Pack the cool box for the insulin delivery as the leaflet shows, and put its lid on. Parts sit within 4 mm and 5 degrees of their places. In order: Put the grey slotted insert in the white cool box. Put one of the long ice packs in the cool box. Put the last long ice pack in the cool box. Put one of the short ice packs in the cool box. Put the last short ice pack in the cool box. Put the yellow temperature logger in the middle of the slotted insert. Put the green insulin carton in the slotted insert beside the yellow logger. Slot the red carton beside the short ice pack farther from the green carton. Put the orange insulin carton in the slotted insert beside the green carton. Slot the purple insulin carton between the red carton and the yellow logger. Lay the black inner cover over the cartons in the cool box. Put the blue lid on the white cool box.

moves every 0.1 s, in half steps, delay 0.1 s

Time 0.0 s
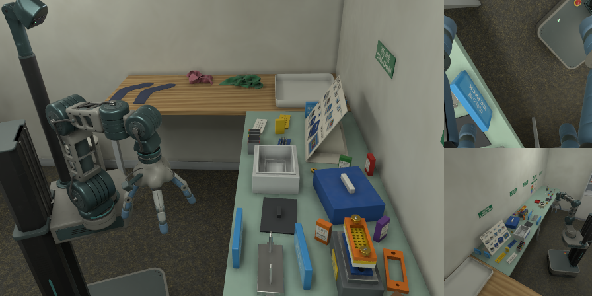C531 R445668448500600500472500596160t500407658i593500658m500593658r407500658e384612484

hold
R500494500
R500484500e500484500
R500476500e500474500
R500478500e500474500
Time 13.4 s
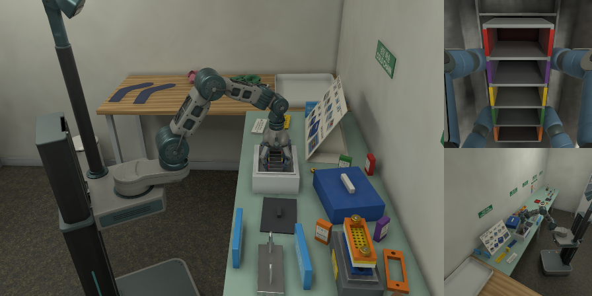C531 R543718573500600499438500578082t500450657i551500657m500551657r449500657e481622554

hold
R500502500t500508499i487499498m501487498r512499498
Rt500503500i495500500m500496500r504500500
Rt500499500i501500500m500501500r499500500
Rt500497500i503500500m500503500r497500500
Rt500495500i505500500m500505500r495500500
Rm500504500r496500500
hold
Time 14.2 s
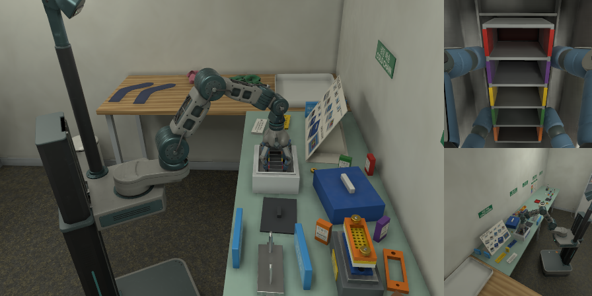C531 R543718573500600499438500578089t500446657i554500657m500554657r446500657e481622554

hold
R500496500
R500484500
R500468500t500499500
R500452500
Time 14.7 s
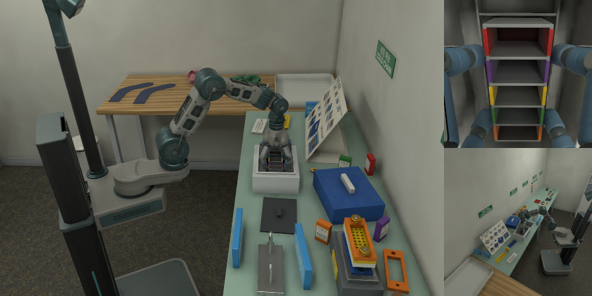C531 R543717573500600499438500578093t500444657i557500658m500556657r444500657e481621554

R498444499
R491448491e479486498
R482458482501498503500
R467470463
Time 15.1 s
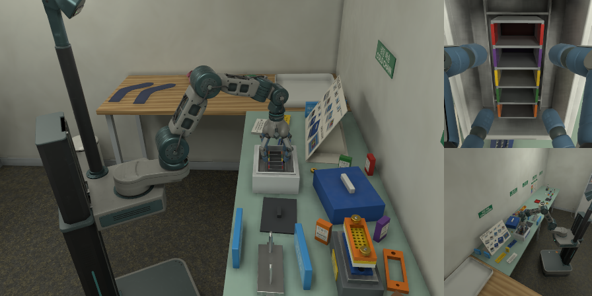C531 R543706572500600500438501578094t500443657i557500658m500556657r444500657e477619553

R455480442500498500500
R443488421
R435492410
R432496404
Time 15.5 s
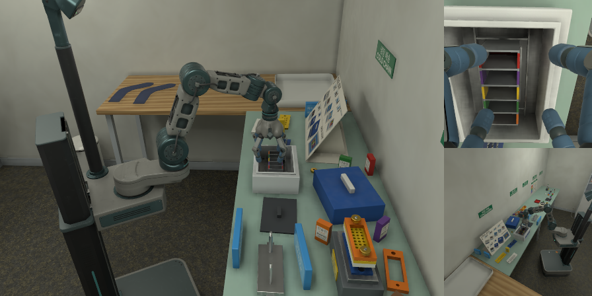C531 R534702561500600500436500577094t500443657i557500658m500556657r444500657e467613546

R432500399
R433500400499498502500
R434500398
R436500399
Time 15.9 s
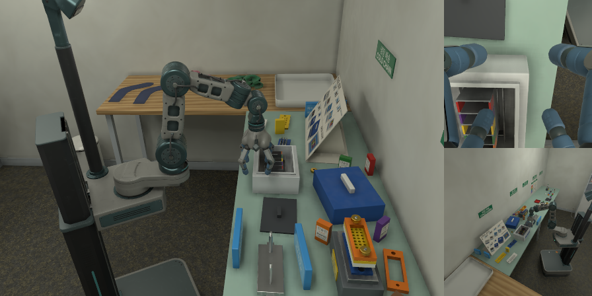C531 R519701540501600500436500577094t500443657i557500658m500556657r444500657e452609536

R437502397499502502500
R440502397
R440502397
R440500397500502500500
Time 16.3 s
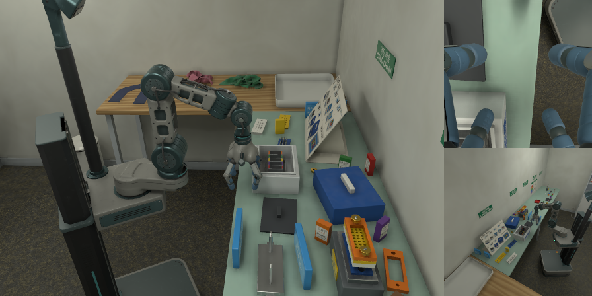C531 R506701519500600500436500577094t500443657i557500658m500556657r444500657e440608528

R441500397
R442498400499502502500
R444498405e480500481
R451496418
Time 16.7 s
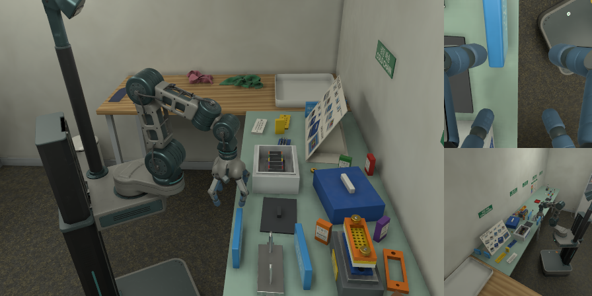C531 R493701497500600500437500578094t500443657i557500658m500556657r444500657e431609522

R460496436
R477498462
hold
hold
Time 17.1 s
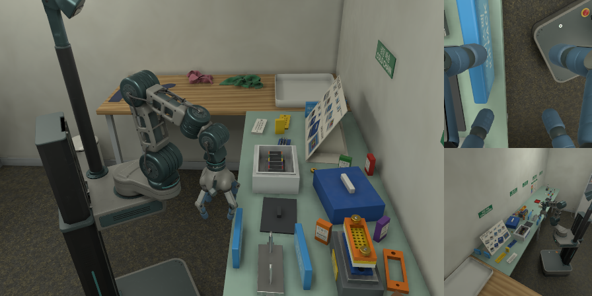C531 R485701483500600500437500578094t500443657i557500658m500556657r444500657e428609519

hold
hold
R506502496500516500500t500512500i488500500m500488500r512500500
R512504493500532500500
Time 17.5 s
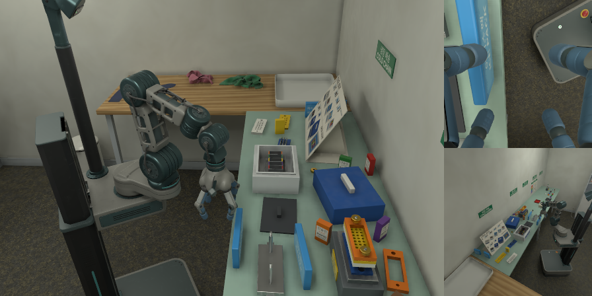C531 R485701483500600500437500578094t500443657i557500658m500556657r444500657e429609519

R519508489500544500500t500512500i488500500m500488500r512500500
R524508487500552500500t500511500i488500500m500489500r511500500
R527510486500554500500t500506499i491500498m500491498r508500498
R528510485498554499500t500503500i496500500m500496500r504500500
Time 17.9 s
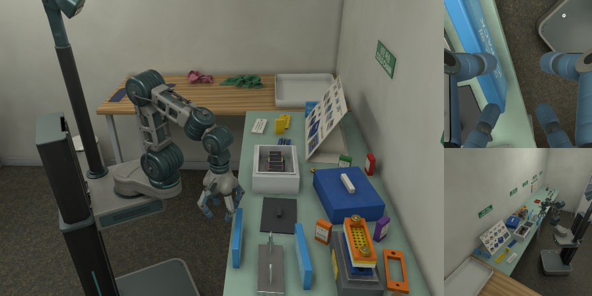C531 R488702481500600500463499593066t500458657i543500658m500543657r457500657e434608517

R525510486498556499500t500505499i491500498m500492498r508500498
R523508485498556499500t500513496i481500494m500482494r518500494
R522506486500556500500t500502499i496500499m500496499r504500499
R519506489500556500500t500496502i506500502m500505502r495500502
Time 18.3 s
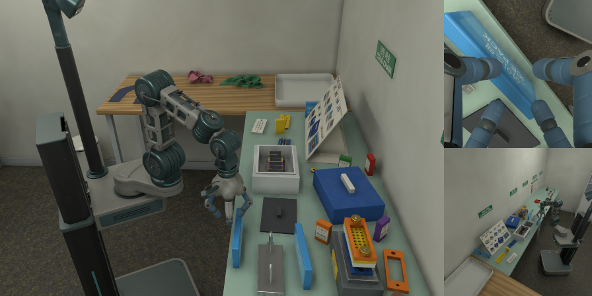C531 R494704477500600500503500600047t500466656i531500655m500532655r468500655e441608516

R516506490500556500500m500510504
R513506491498556499500
R513508491498556499500
R510510494500554500500
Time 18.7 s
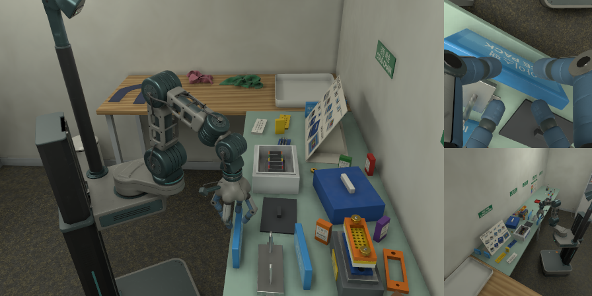C531 R498706475500600500543500590055t500463658i536500657m500536657r464500657e446609515

R509510495500548500500
R507512495500542500500
R504518497500530500500
R501526498500520500500
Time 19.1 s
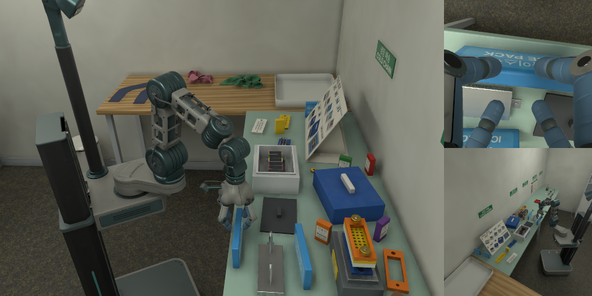C531 R500708474500600500572500569056t500462658i537500657m500537657r463500657e450609514

R501532498498510499500
R500536500
R500524500
hold
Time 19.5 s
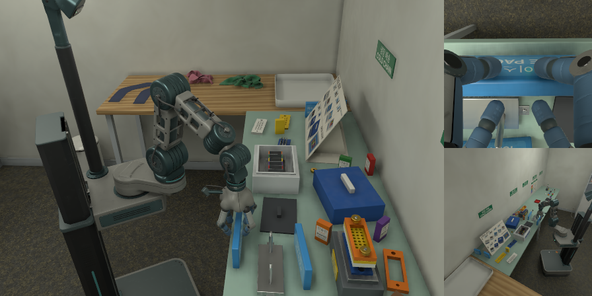C531 R500714474500600500579500562056t500462658i537500657m500537657r463500657e453610512

hold
hold
Rt500513500i488500500m500488500r511500501
hold
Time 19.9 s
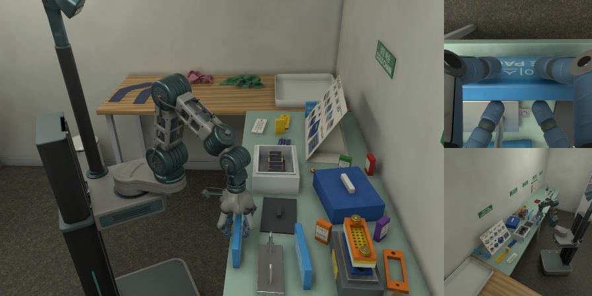C531 R500715474500600499579500562056t500462658i537500657m500537657r463500657e453610512

Rt500513500i488500500m500488500r512500500
Rt500503500i493500500m500494500r506500500
Rt500505497i494500497m500494497r507500497
Rt500513493i482500491m500481491r519500491
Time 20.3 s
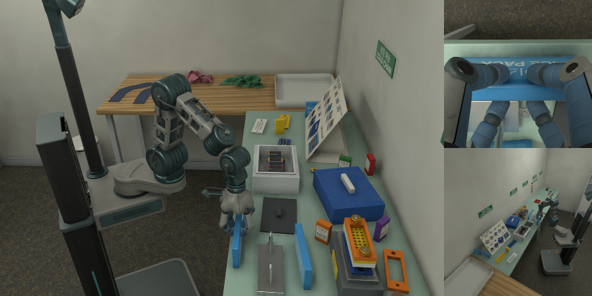C531 R500715474500600499578500562034t500474659i527500658m500527659r473500659e453610512

Rt500521489i471500483m500471483r530500483
Rt500522489i469500482m500468481r532500481
R499490502
R500472500
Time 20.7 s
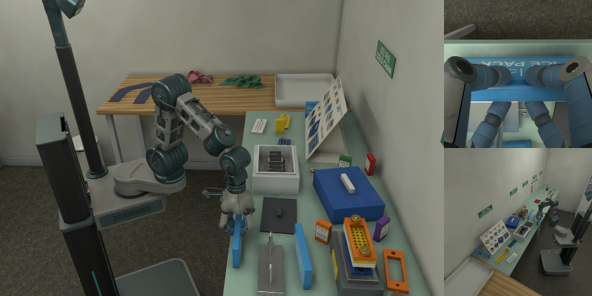C531 R500716474500600500578500562030t500476657i524500657m500525657r475500657e453610512

R502454501
R500440500
R506438510
R514446525
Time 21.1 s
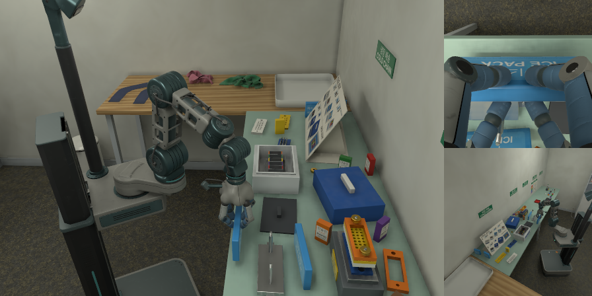C531 R500706474500600499579500562029t500476657i524500657m500525657r475500657e450609514

R529452550502502501500
R542452572
R551454590500502500500
R555460601500502500500
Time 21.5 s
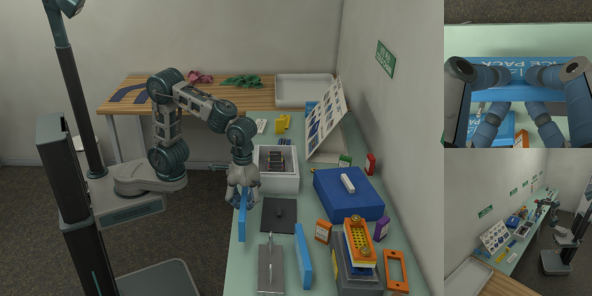C531 R507696486500600500579500561029t500476657i524500657m500525657r475500657e448609521

R557468606500502500500
R557474606500502500500
R557478606501502498500
R557480606
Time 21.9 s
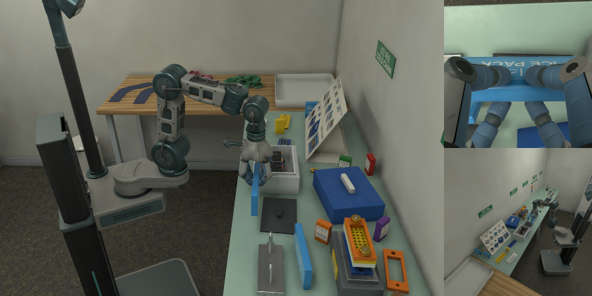C531 R519689508500600499580501560029t500476657i524500657m500525657r475500657e451609529

R559482607
R560486608
R563490607
R565492603
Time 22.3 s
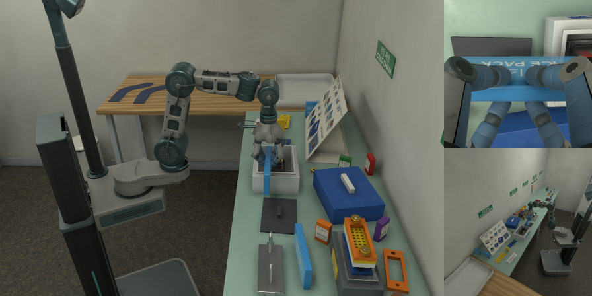C531 R532686531500600499581500559029t500476657i524500657m500525657r475500657e459610537

R568496603500498500500
R568500603500496500500
R567504600501496498500
R564504596501496498500
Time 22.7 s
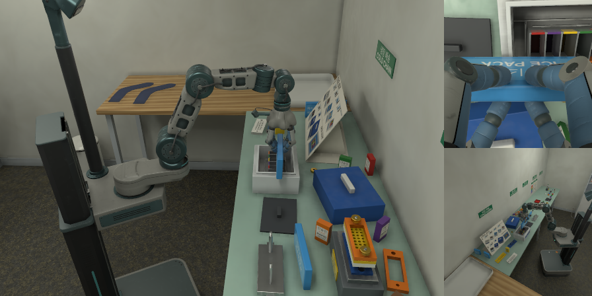C531 R546686553499600499580501561029t500476657i524500657m500525657r475500657e473616546

R556504586
R547506572501498498500
R532504549
R514500521
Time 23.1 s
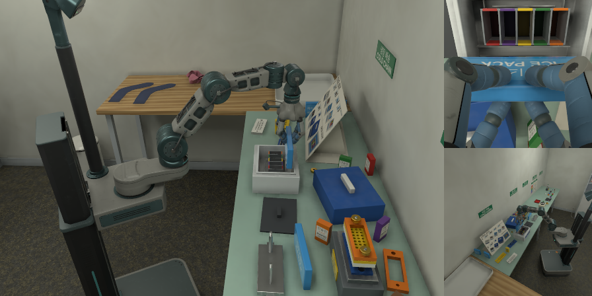C531 R557688570499600499578501562029t500476657i524500657m500525657r475500657e486626555

hold
hold
hold
R499518497501500498500
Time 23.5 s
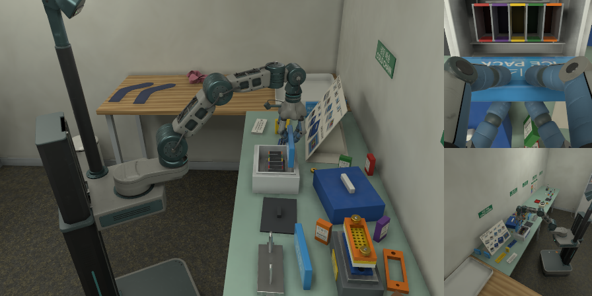C531 R558688571500600500578500562029t500476657i524500657m500525657r475500657e487628557

R496540496
R496550496
R501546498
R503542499499500497500
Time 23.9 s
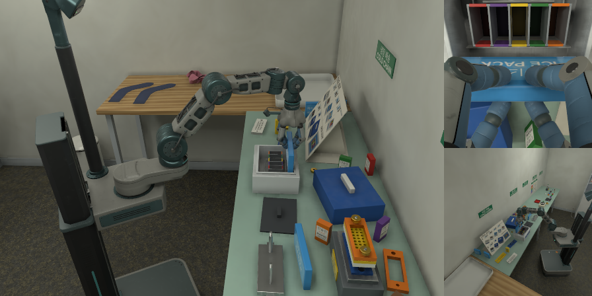C531 R557697571500600500579500562029t500476657i524500657m500525657r475500657e486627556

R503536499t500520490
R502528501
R502524501501500498500
R501524498
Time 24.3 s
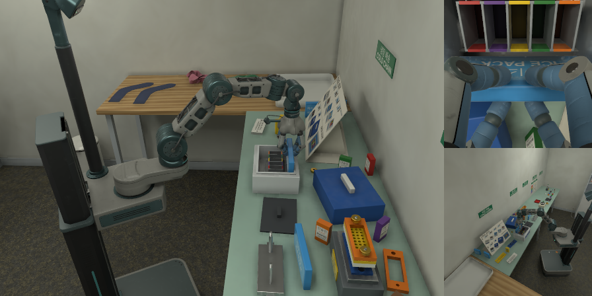C531 R558704571501600500579499562029t500476657i524500657m500525657r475500657e487627556

R501520498
R500518500499500502500
R500514500
R500508500
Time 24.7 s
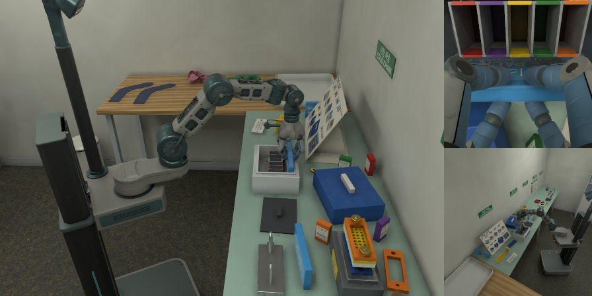C531 R558709571501600500579500562029t500476657i524500657m500525657r475500657e488628556

hold
R500498500502500501500
hold
hold
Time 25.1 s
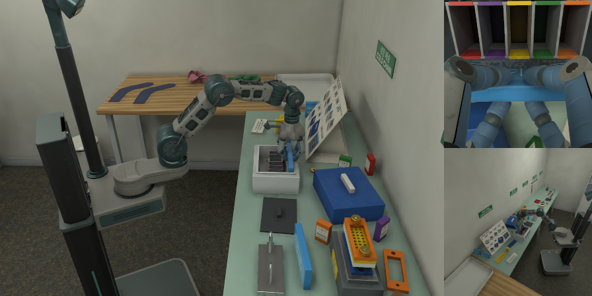C531 R558710571500600500579500562029t500476657i524500657m500525657r475500657e488629556

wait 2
R500502500t500511495i483500491m500482491r518500491
Rt500501499i498500499m500498499r502500499
Rt500498500i502500500m500502500r498500500
Rt500496500i504500500m500504500r496500500
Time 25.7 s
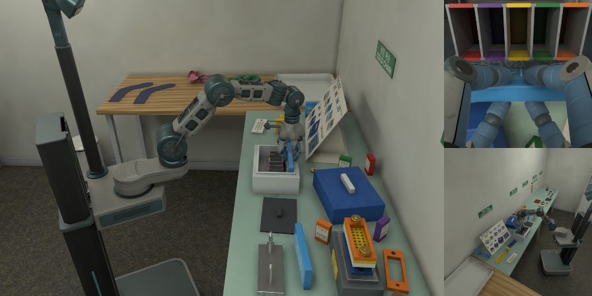C531 R558710571501600500579499562032t500475657i526500657m500526657r474500657e489629556

Rt500496500i504500500m500504500r496500500
hold
Ri502500500m500503500r497500500
Rm500501500
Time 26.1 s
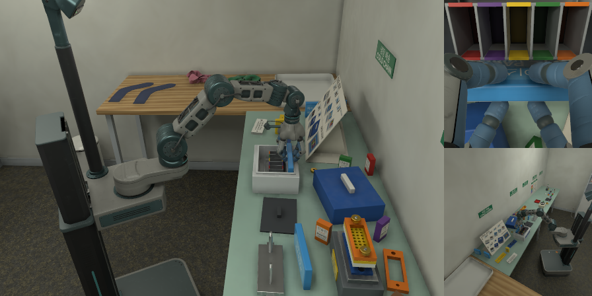C531 R558710571500600500579500562040t500471657i530500657m500530657r470500657e489629556

R500490500r499500500
R500472500
R501458498i499500500
R500454496
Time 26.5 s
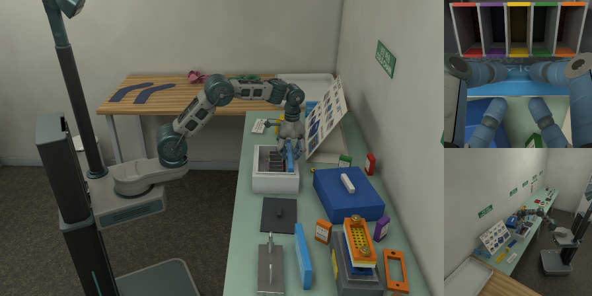C531 R558706571501600500579499562041t500470657i530500657m500531657r469500657e488628556

R499460484500498500500t500499500i501500500
R500470464500494500500m500501500
R498482437499492502500t500498500r499500500
R494490408499492502500t500499501r499500501
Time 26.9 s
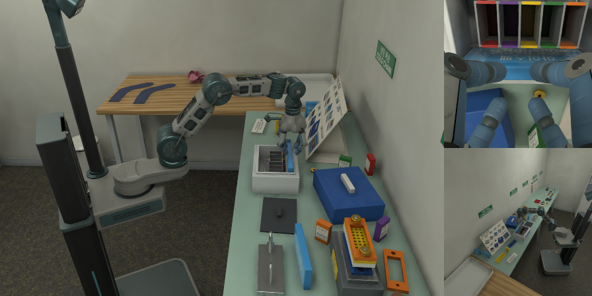C531 R558699566501600500577499564042t500469657i531500657m500531657r469500657e487627554

R490492390500494500500t500499501
R486494379500494500500
R486494375500494500500
R486496375
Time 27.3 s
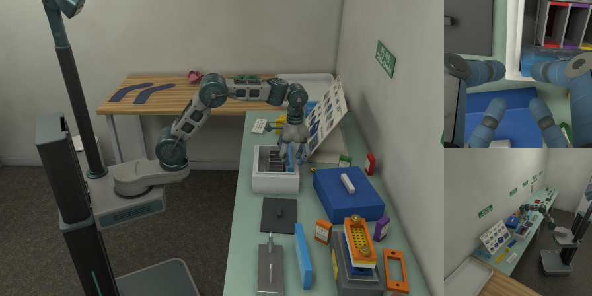C531 R556697542500600500573500568044t500468658i531500657m500532657r468500658e484623543

R489498374500496500500
R490500375
R490502375
R490504375
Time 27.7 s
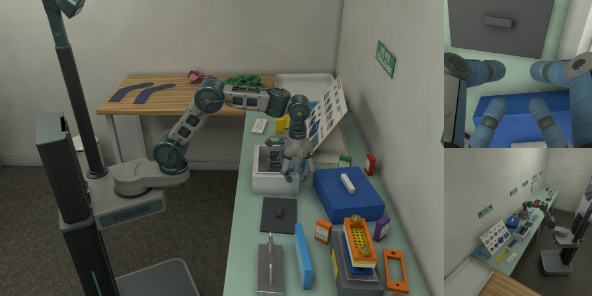C531 R553697515500600500572499570044t500468658i531500657m500532657r468500658e483622529

R492504376
R493504374
R493506374
R495508375
